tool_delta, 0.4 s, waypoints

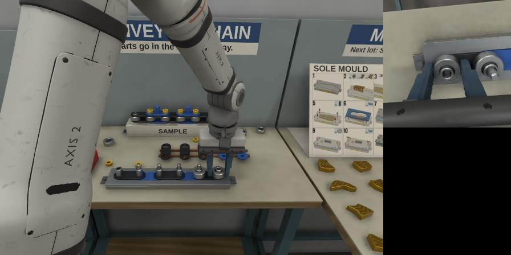R 81 421 499, 0 100 0, -100 0 -2, 36. Camera 457, 1 50 87, 100 -2 0

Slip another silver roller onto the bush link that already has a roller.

R499500499500500500515
